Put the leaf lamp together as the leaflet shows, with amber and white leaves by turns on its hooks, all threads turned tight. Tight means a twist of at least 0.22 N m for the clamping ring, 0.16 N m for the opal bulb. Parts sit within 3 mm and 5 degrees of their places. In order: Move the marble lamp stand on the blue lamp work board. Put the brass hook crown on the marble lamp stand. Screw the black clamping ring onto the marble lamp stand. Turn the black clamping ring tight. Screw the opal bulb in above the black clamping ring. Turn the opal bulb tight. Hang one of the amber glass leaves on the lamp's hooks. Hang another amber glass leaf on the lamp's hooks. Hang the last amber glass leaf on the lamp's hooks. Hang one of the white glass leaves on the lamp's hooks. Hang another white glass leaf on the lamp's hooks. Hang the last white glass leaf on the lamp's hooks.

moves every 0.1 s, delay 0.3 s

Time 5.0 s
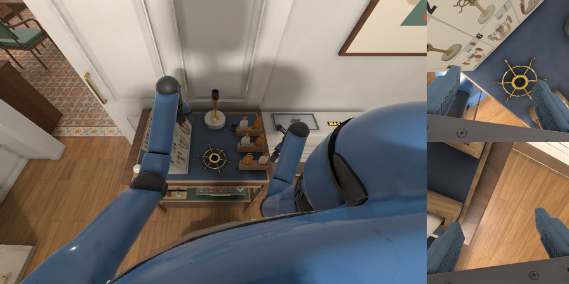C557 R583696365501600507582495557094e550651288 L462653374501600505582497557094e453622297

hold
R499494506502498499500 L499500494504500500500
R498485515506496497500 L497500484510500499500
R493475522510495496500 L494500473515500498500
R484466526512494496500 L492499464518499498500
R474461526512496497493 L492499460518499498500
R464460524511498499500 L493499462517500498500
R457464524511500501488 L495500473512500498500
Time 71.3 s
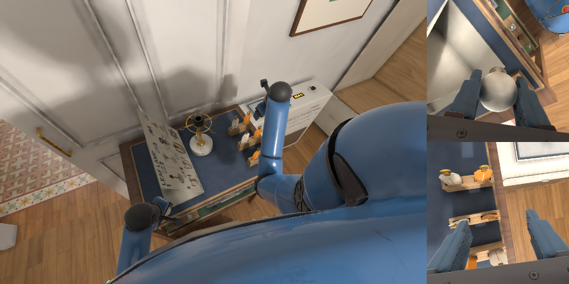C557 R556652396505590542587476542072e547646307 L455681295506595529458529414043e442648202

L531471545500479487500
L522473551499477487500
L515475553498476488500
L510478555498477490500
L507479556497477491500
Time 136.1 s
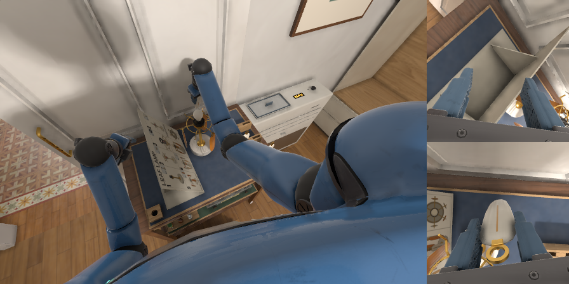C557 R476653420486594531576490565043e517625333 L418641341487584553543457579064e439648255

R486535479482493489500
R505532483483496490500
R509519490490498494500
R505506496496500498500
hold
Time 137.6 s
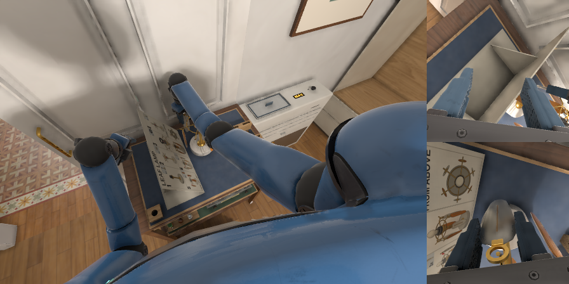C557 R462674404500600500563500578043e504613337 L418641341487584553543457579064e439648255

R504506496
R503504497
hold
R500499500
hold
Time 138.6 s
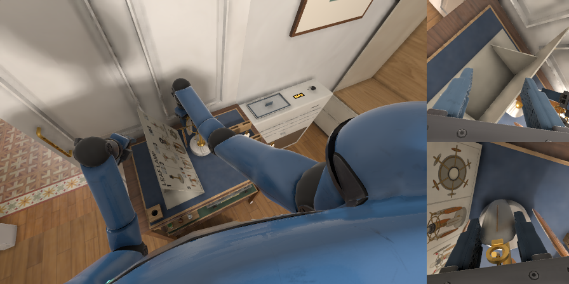C557 R465679402500600500563500578043e507618334 L418641341487584553543457579064e439648255

hold
hold
hold
hold
hold
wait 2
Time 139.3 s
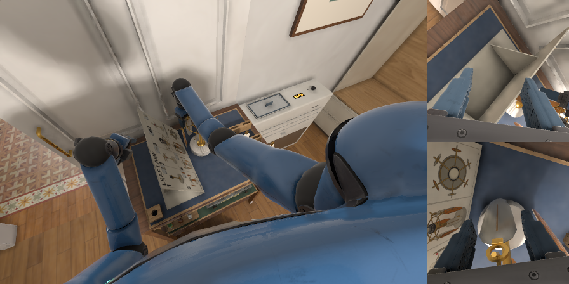C557 R465678402500600500563500578060e507618334 L418641341487584553543457579064e439648255

R500488499
R500475499
R499463501501499500500
R499456503502495501500
R502458512507482503500
R509465521512469504500
R525477523514463501500
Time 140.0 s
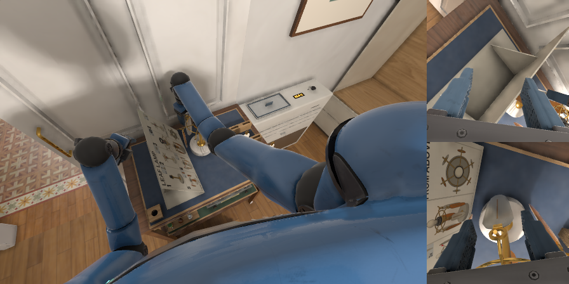C557 R465669402500600501562500578060e507618334 L418641341487584553543457579064e439648255

R540487522514461498500
R550495517513461494500
R553499510513461492500
R552504500512461490500
R550508492511461489500
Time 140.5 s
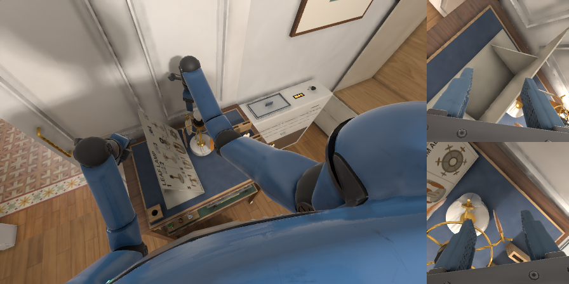C557 R475652412492598519513482598060e514622334 L418641341487584553543456579064e439648255

R547512485510461488500
R545514479509461487500
R543516475508461486500
R542516473507461486500
R542516471507460486500
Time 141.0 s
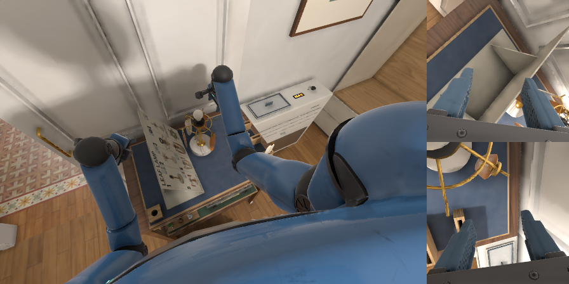C557 R502655411489594533441467573060e529636323 L418641341487584553543457579064e439648255

R542514470507461486500
R541513471506462486500
R538513473505463487500
R531515479504469489500
R524516485503476492500
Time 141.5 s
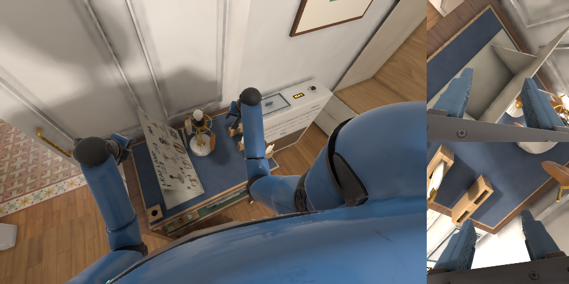C557 R526664397486591538402482507060e541647304 L418641341487584553543457579064e439648255

R513511492501487496500
R504504497500496498500
hold
hold
R499514502
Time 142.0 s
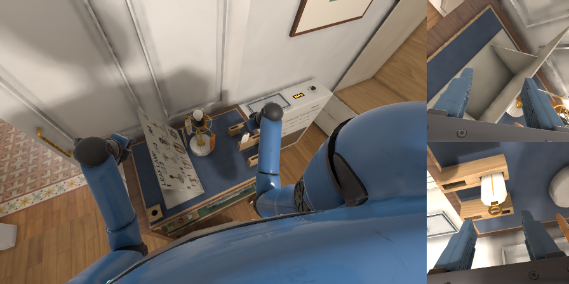C557 R541671387482591537409499458060e545650292 L418641341487584553543457579064e439648255

R499528504
R499531504500501500500
R499527503
R499524502
R499521501
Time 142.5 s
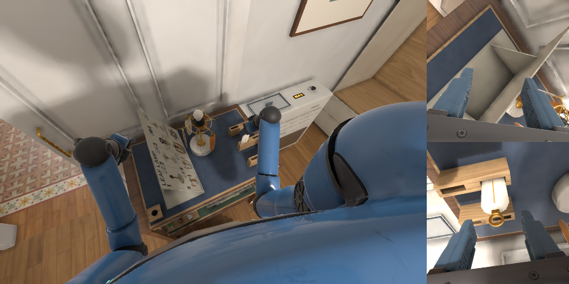C557 R541677387483591536410500457060e545650291 L418641341487584553543457579064e439648255

R500512500
R500504500
hold
hold
R500499500500500500471
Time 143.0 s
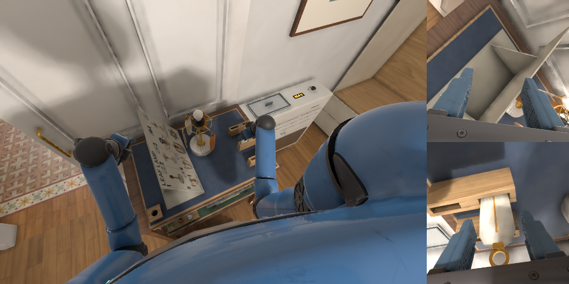C557 R540689388483591537409500458060e545651289 L418641341487584553543457579064e439648255

hold
hold
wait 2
R500500499
hold
hold
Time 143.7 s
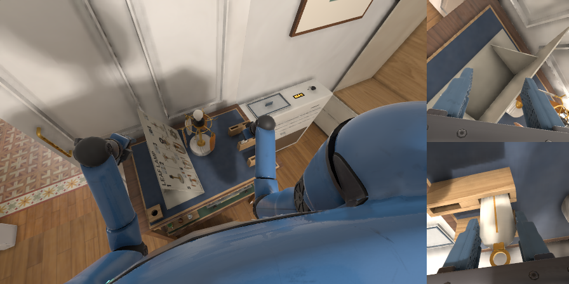C557 R540689389483591537409500458044e545651289 L418641341487584553543457579064e439648255

R500488500
R500474500
R498461501500498499500
R493457503500494498500
R476471510499480495500
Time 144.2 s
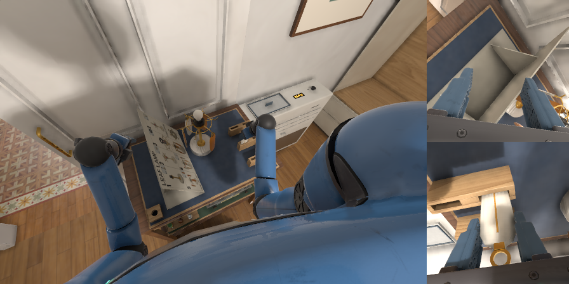C557 R540686388483591537409500458043e545651289 L418641341487584553543457579064e439648255

R458488517498465491500
R450497522499459492500
R450499523499457495500
R459500518499457499500
R469500513499457502500
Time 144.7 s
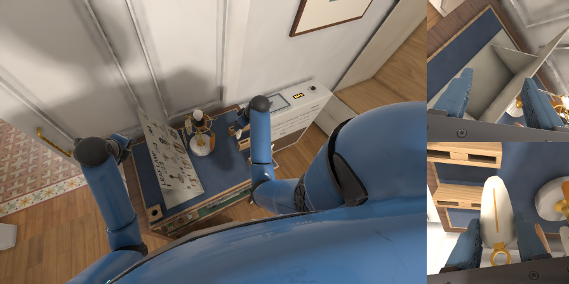C557 R527672394480594528431507428043e543648301 L418641341487584553543457579064e439648255

R480496506498458504500
R488491500496460505500
R491492495495467505500
R490496494495474505500
R493498496497485503500
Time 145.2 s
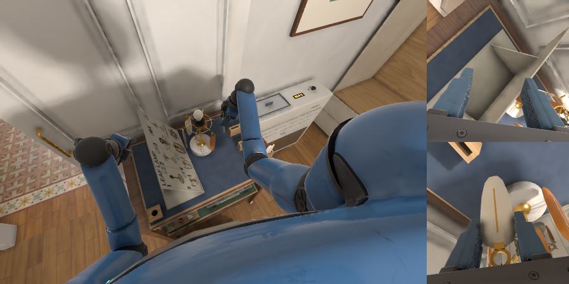C557 R509671401466594502505504400043e538638321 L418641341487584553543457579064e439648255

hold
hold
hold
hold
hold
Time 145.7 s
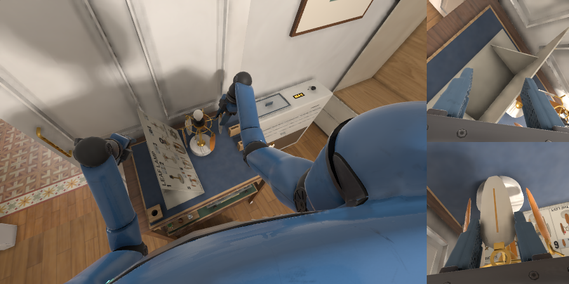C557 R506669399462591485536500407043e537632330 L418641341487584553543457579064e439648255

hold
R500500500
hold
hold
hold
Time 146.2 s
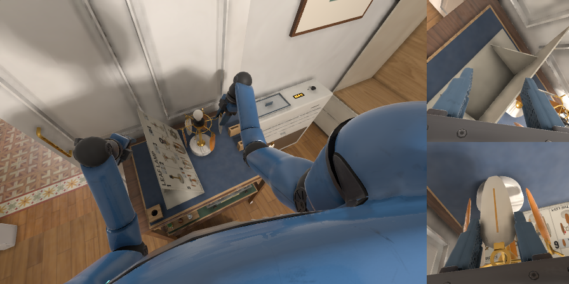C557 R506669399462591485536500407043e537632330 L418641341487584553543457579064e439648255

R496504498
R491509496
R490510496
R491508497
R492507497
R494507497
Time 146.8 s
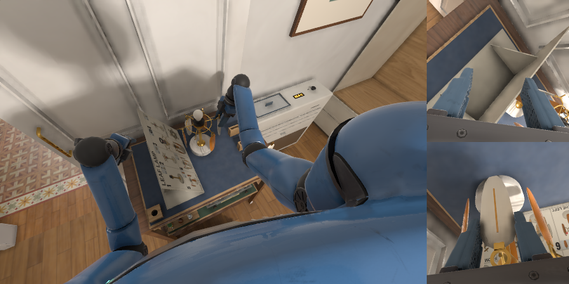C557 R504672398462591485536500407043e536633329 L418641341487584553543457579064e439648255

R495507497
R495506498
R497503499
R499501499
hold
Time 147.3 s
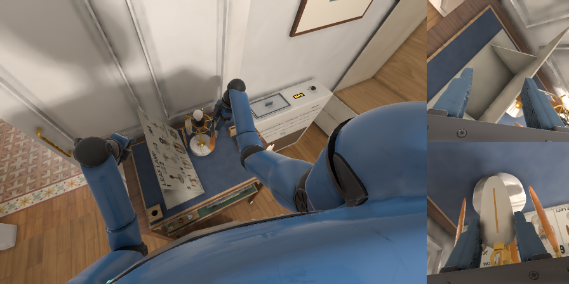C557 R500676396462591485536500407043e535634327 L418641341487584553543457579064e439648255

hold
R500499500500500500517
hold
hold
hold
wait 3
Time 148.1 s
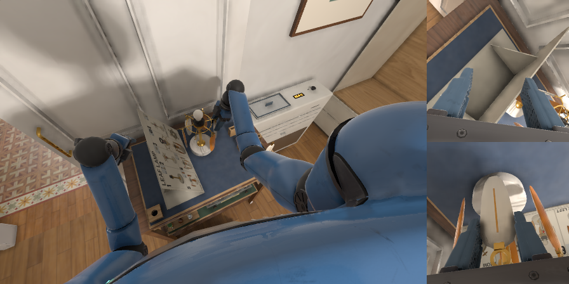C557 R500677396462592485536500407043e535634327 L418641341487584553543457579064e439648255

hold
R503488501502501501500
R506475503506502501500
R513471505510503500500
R522475505514506498500
R537495501516514494500
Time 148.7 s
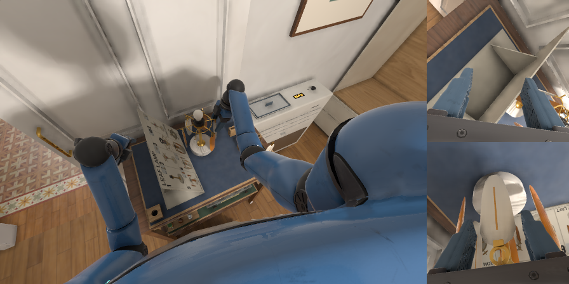C557 R500675397462591487535501406060e535634326 L418641341487584553543457579064e439648255

R550514494515521491500
R556515483511526490500
R557505475507530491500
R556499471504534494500
R555497469502536498500
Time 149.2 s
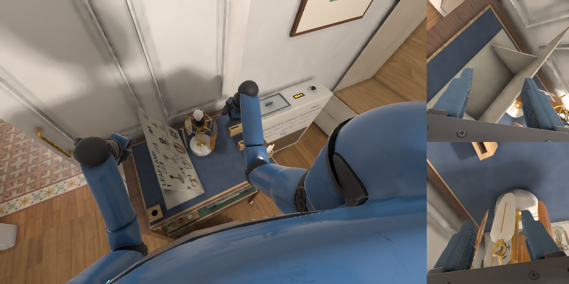C557 R516669398470594517517523404060e540643313 L418641341487584553543457579064e439648255

R555499471501539504500
R554502473500541510500
R551502475498540516500
R548500476496537520500
R541503479495530519500
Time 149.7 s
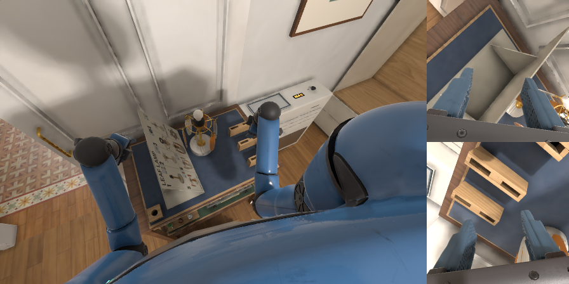C557 R547669383494593536458530414060e545650291 L418641341487584553543456579064e439648255

R530507484494521516500
R516505491496511509500
R505501497
hold
R499500500500500500500
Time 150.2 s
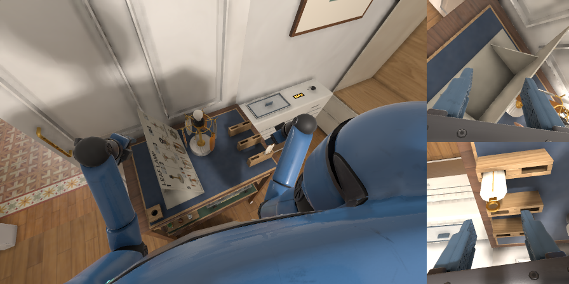C557 R570671371485593534411502455060e549651285 L418641341487584553543457579064e439648255

hold
R500502500
R499514502
R498526504
R498530503
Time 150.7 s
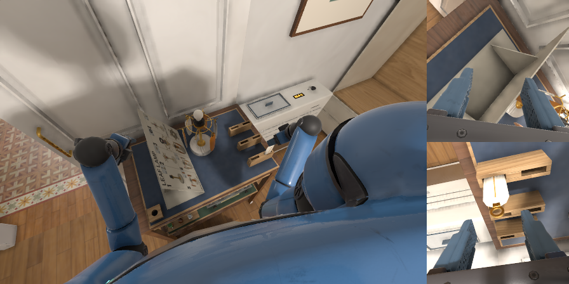C557 R571671370484593534409500457060e550651285 L418641341487584553543457579064e439648255

R498528502
R498525502
R499521501500501500500
R500512500
hold
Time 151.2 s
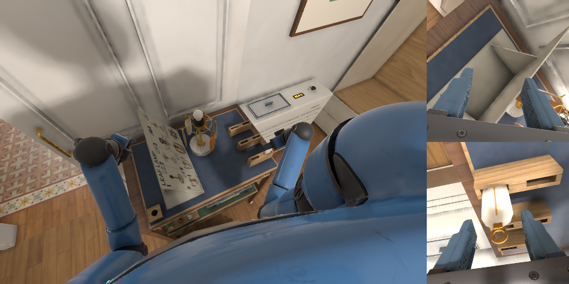C557 R570683372484593534410500457060e548652282 L418641341487584553543457579064e439648255

R500500500
hold
hold
hold
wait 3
R500499500500500500471
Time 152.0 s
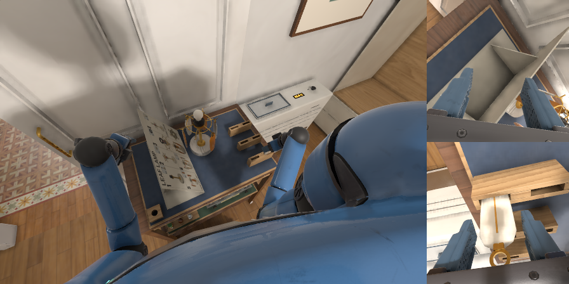C557 R570689372484593534409500458060e547652281 L418641341487584553543457579064e439648255

hold
hold
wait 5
R500488499
R499475499
R497463500500500499500
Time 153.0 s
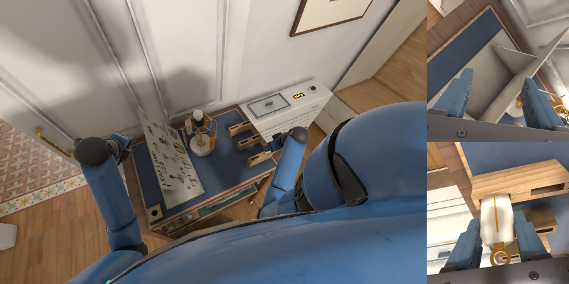C557 R570689372484593534409500458043e547652281 L418641341487584553543457579064e439648255

R492458499500501499500
R474470497502505497500
R454488496503508496500
R443497494503509497500
R441498493502508500500
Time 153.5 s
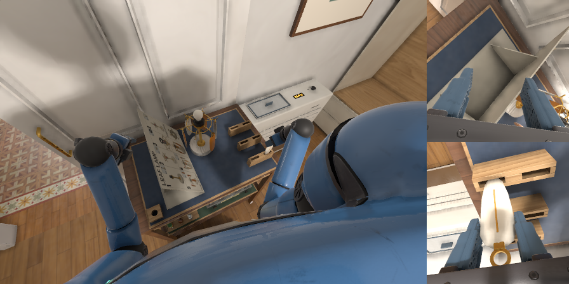C557 R568675372485593534409501459043e548651284 L418641341487584553543457579064e439648255

R442498492501507503500
R442497492500506505500
R442497491500505505500
R442497490499505506500
R442498488498506506500
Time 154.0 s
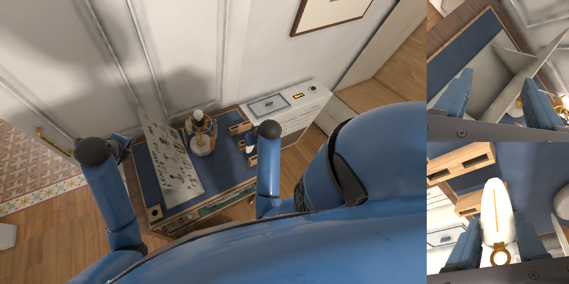C557 R540671369494592539404505474043e544652274 L418641341487584553543457579064e439648255

R442500487498506504500
R442501487497507503500
R443500488497509502500
R444498491498511500500
R448497496499513499500
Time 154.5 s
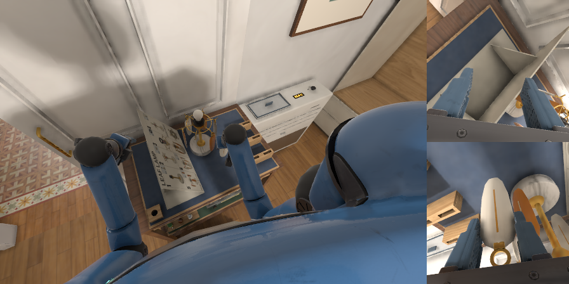C557 R508670362491592539401497485043e543652275 L418641341487584553543457579064e439648255

R460497506499515498500
R474499515500514497500
R487499512500508498500
hold
R501499500
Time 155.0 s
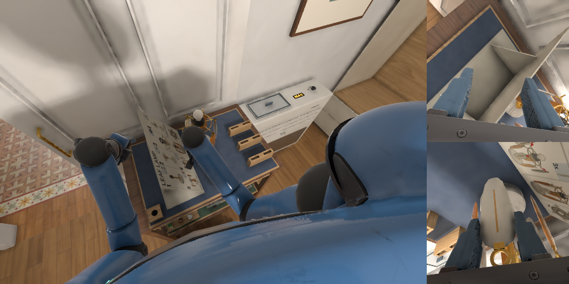C557 R480670359501593537400498508043e530650287 L418641341487584553543457579064e439648255

hold
hold
hold
R500505505
R502510510
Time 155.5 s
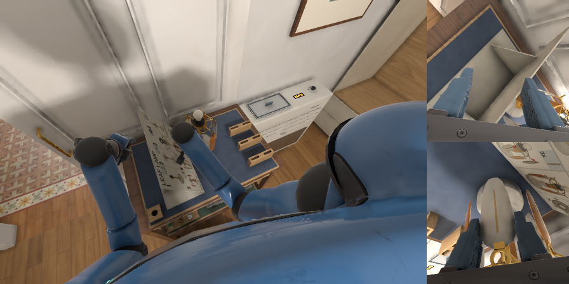C557 R477669363505593537401500515043e526649291 L418641341487584553543457579064e439648255

R502510510
R502507508
R502507507
R501507507
R501507506
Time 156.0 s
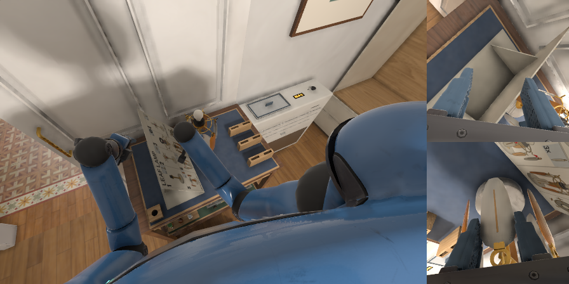C557 R478673366506593537401500515043e526649291 L418641341487584553543457579064e439648255

R501506505
hold
hold
R500499500
hold
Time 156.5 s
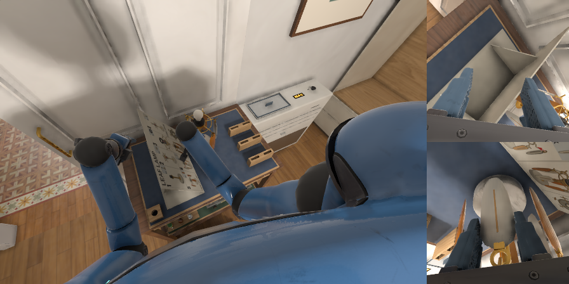C557 R478677369505593537401500515043e526648292 L418641341487584553543457579064e439648255

R500500500500500500517
hold
hold
hold
hold
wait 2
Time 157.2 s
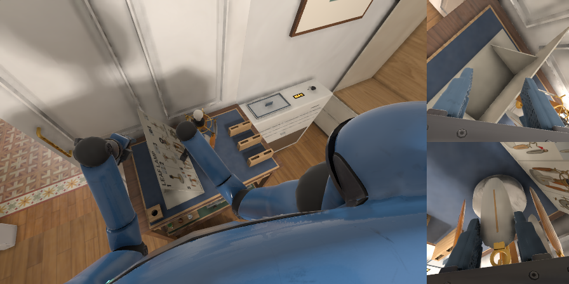C557 R478677370505593537401500515049e526648292 L418641341487584553543457579064e439648255

hold
R500488498
R500475495
R500465490500500502500
R501463483499499504519
R506478467498498511500
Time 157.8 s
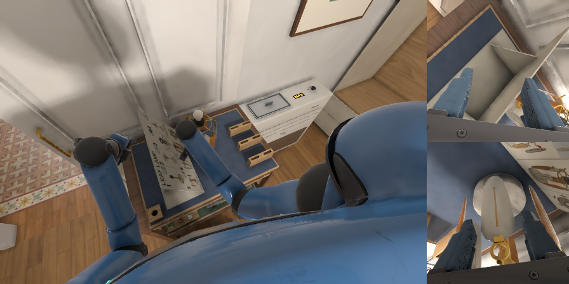C557 R478674369505593537401500515060e526648293 L418641341487584553543457579064e439648255

R511495452497496518534
R513500445497495519500
R513498446497496516500
R511499452498497511500
R509500463498498506500
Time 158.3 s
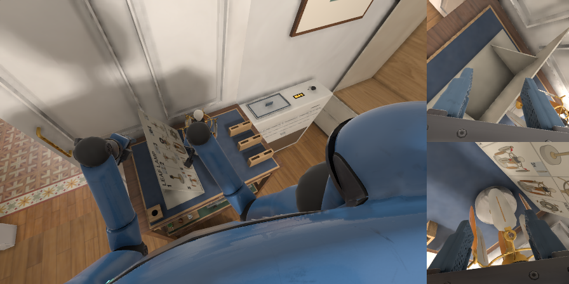C557 R482662352485593534403481511076e533651285 L418641341487584553543457579064e439648255

R504501479
hold
hold
hold
hold
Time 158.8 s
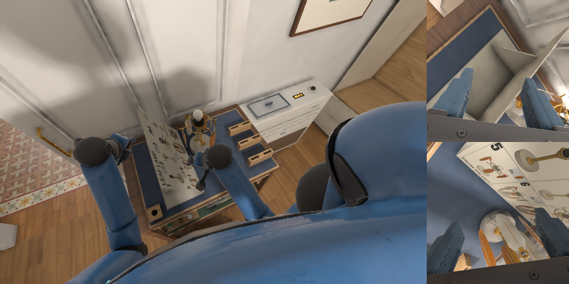C557 R486662334471591531406467508094e549652268 L418641341487584553543456579064e439648255

hold
R501500499
R501500499
hold
hold
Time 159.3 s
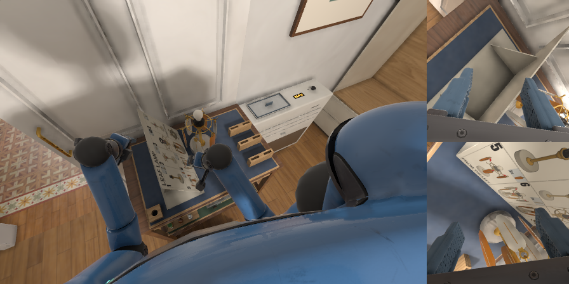C557 R486662333471591530406467508094e549652267 L418641341487584553543457579064e439648255

hold
hold
hold
hold
hold
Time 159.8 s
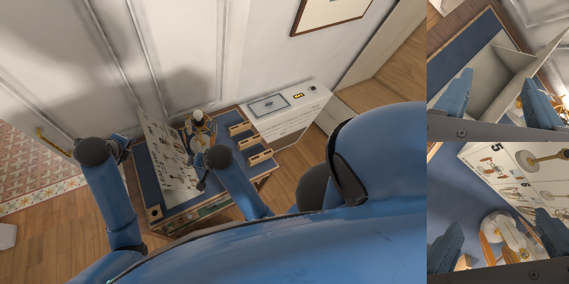C557 R486662333471591530406467508094e550652267 L418641341487584553543457579064e439648255

hold
hold
hold
hold
hold
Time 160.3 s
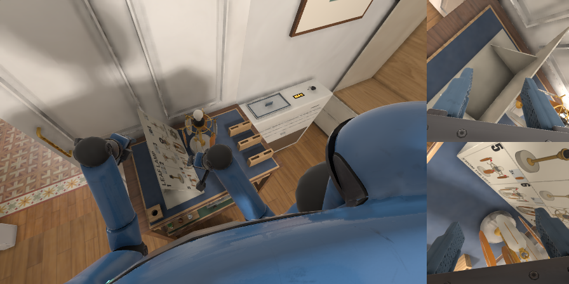C557 R486662333471591530406467508094e550652267 L418641341487584553543457579064e439648255

done
